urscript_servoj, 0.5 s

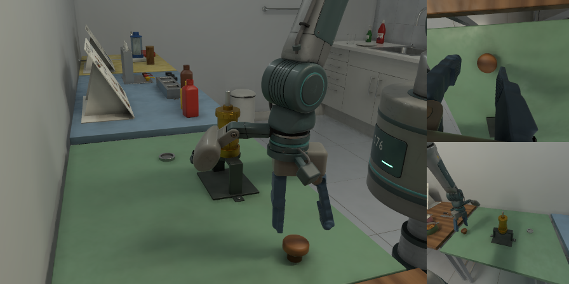R joints -29 48 109 0 23 126, 477 251 74, 0 0 -100, 99 -12 0, 67. Torso joints 243. Base. Camera 639 797 443, -7 -93 -36, -100 7 0
servoj([-0.5121, 0.8319, 1.9075, 0.0010, 0.4019, 2.1990])
rq_move(64)
set_torso([0.243])
set_base([0.000, 0.000, 0.0000])

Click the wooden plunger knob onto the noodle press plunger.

servoj([-0.5138, 0.9013, 1.8869, 0.0012, 0.3530, 2.2006])
set_base([0.000, 0.000, -0.0001])
